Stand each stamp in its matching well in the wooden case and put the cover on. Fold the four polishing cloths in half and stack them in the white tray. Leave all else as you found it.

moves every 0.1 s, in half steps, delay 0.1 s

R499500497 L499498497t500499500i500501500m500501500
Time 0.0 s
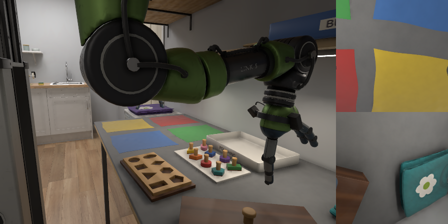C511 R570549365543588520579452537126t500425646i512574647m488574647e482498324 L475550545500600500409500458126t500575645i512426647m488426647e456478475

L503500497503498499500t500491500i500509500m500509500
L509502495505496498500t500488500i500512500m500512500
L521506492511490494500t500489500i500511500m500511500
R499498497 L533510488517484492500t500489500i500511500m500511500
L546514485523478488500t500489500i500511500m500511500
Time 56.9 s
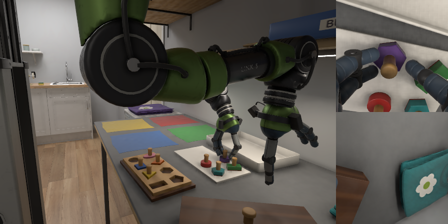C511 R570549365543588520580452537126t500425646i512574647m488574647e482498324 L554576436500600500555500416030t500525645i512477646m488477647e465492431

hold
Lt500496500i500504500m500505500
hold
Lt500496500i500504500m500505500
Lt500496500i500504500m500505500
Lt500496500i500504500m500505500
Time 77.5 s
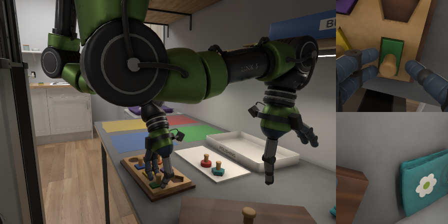C511 R570549365543588520580452537126t500425646i512574647m488574647e482498324 L492574387496600508554508416030t500524645i512477647m488477647e409494433

L505436504
L524436515500508500500
L546450524498516499500
L570470534496524498500
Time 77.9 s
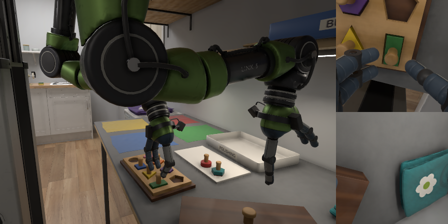C511 R570549365543588520579452537126t500425646i512574647m488574647e482498324 L493566388497600508554508416030t500524645i512477647m488477647e408494433

L583488540496526498500
L590496543496528498500
L592498544496528498500
L592498544496528498500
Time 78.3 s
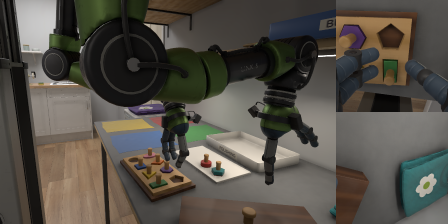C511 R570549365543588520580452537126t500425646i512574647m488574647e482498324 L508563395498600506540506408030t500524645i512477647m488477647e419497425

L592498544496528498500
L592500545496528500500
L592500545496530500500
L592498545496530500500
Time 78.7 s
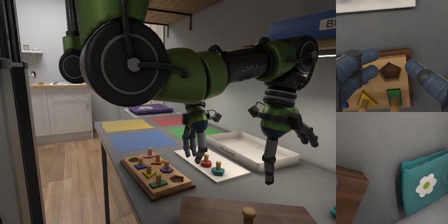C511 R570549365543588520579452537126t500425646i512574647m488574647e482498324 L523563402499600503524503403030t500524645i512477647m488477647e435498422

L590502543496528498500
L578518537496524498500
L561538530498518499500
L535554519498512499500
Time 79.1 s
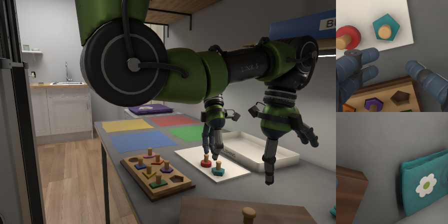C511 R570549365543588520580452537126t500425646i512574647m488574647e482498324 L537565409500600501509501400030t500524645i512477647m488477647e452496423

L516560509
L503552503
L500538500
L498520499
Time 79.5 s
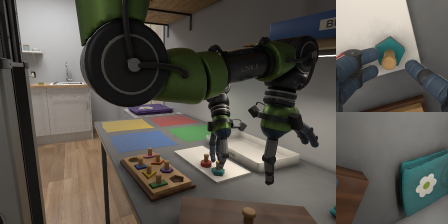C511 R570549365543588520580452537126t500425646i512574647m488574647e482498324 L541573411500600500505500400030t500524645i512477647m488477647e457495424

hold
L498502499
hold
hold
hold
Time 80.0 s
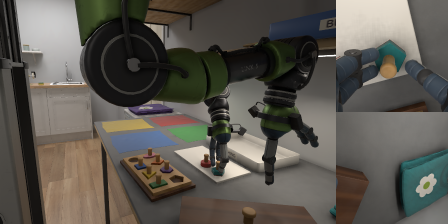C511 R570549365543588520580452537126t500425646i512574647m488574647e482498324 L541576411500600500505500400030t500524645i512477647m488477647e457494424

Lt500496501i500505500m500506500
hold
Lt500496500i500505500
Lt500494500i500505500m500506500
Lt500494500i500505500m500506500
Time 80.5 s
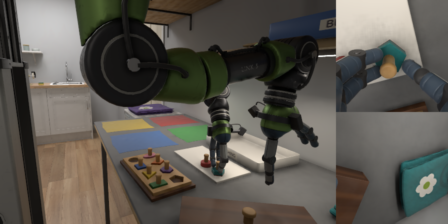C511 R570549365543588520580452537126t500425646i512574647m488574647e482498324 L541576411500600500505500400021t500520646i512482647m488482647e457494424

Li500505500m500506500
Lt500495500i500505500m500506500
Lt500494500i500505500m500506500
Lt500494500i500505500m500506500
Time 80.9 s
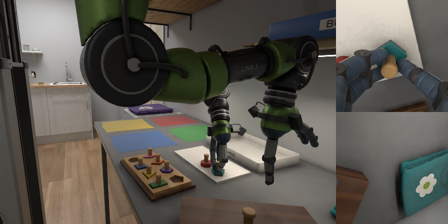C511 R570549365543588520580452537126t500425646i512574647m488574647e482498324 L541576411500600500505500400008t500513646i512487647m488489647e457494424

Lt500499499i500501499m500502499
Lt500496497i500504498m500504498
Lt500492496i500507497m500506497
Lt500489495i500509497m500508497
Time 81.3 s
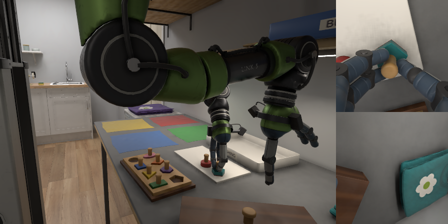C511 R570549365543588520580452537126t500425646i512574647m488574647e482498324 L541576411500600500505500400005t500512645i512488647m488491647e457494424

Lm500507497
hold
Li500509496
hold
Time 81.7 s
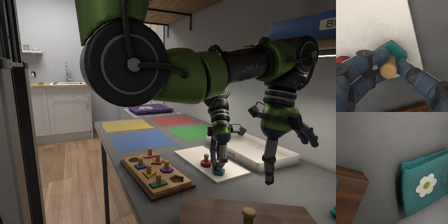C511 R570549365543588520580452537126t500425646i512574647m488574647e482498324 L541576411500600500505500400003t500511645i512488647m488493646e457494424

hold
hold
hold
L497486501
L497472501
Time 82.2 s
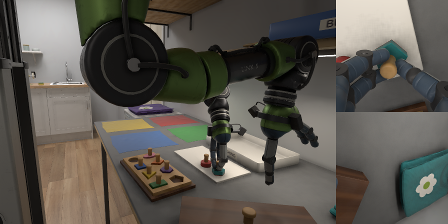C511 R570549365543588520580452537126t500425646i512574647m488574647e482498324 L541576411500600500505500400003t500511645i512489646m488493646e457494424

L497448501
L496432498
L482424492502494501500
L465430485502488501500
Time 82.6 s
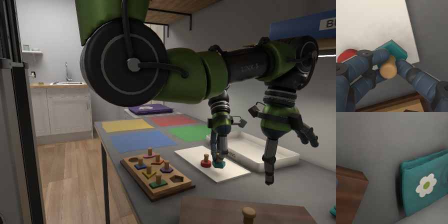C511 R570549365543588520580452537126t500425646i512574647m488574647e482498324 L540566411500600500506500400003t500511645i512489646m488493646e454495424

L439452474503478499500
L419474466504472500500
L405492457504466500500
L401496456504464500500
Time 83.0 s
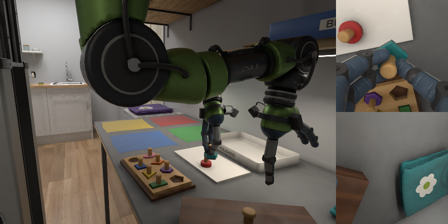C511 R570549365543588520580452537126t500425646i512574647m488574647e482498324 L531560407500600502517502402003t500511645i512489646m488493646e444497423

L401500456504464500500
L402500459504464500500
L408508461503466499500
L417516465502470501500
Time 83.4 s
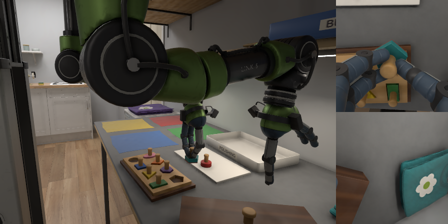C511 R570549365543588520579452537126t500425646i512574647m488574647e482498324 L514560399500600505539505408003t500511645i512489646m488493646e422497424

L441534475502478501500
L465546485
L485548494
L493538497
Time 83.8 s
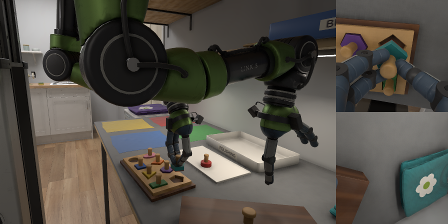C511 R570549365543588520579452537126t500425646i512574647m488574647e482498324 L506567396499600506548506413003t500511645i512489646m488493646e415496426

L496522498
L498510499
hold
hold
